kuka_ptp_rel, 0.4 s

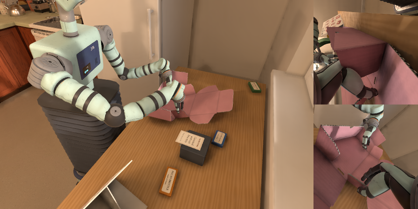R joints 67 22 -52 69 93 -75 -15, 552 23 860, 10 -9 -99, 12 99 -8, 16, tips 13 25 104, 18 54 105, 3 54 105. L joints 14 13 14 103 78 -93 -84, 502 266 807, 70 6 -71, 1 99 10, 44, tips 12 -10 104, 18 -66 105, 4 -66 105. Torso joints 247. Base. Camera 621 -710 1497, -20 75 -63, 97 24 -2

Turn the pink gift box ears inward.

R: PTP_REL {A1 0.40, A2 -0.76, A3 0.06, A4 -0.97, A5 -0.20, A6 0.29, A7 -0.85}
R: GRIP(6.1)
R: SET_thumb({thumb_x 0.3, thumb_y 2.3, thumb_z -0.2})
R: SET_index({index_x -0.2, index_y -3.0, index_z -0.1})
R: SET_middle({middle_x 0.0, middle_y -3.6, middle_z -0.2})
L: PTP_REL {A1 0.12, A2 0.03, A3 0.00, A4 -0.17, A5 -0.01, A6 0.04, A7 -0.04}
L: GRIP(25.2)
L: SET_thumb({thumb_x 0.3, thumb_y -16.2, thumb_z -2.0})
L: SET_index({index_x 0.0, index_y 9.0, index_z -1.0})
L: SET_middle({middle_x 0.0, middle_y 4.1, middle_z -1.0})
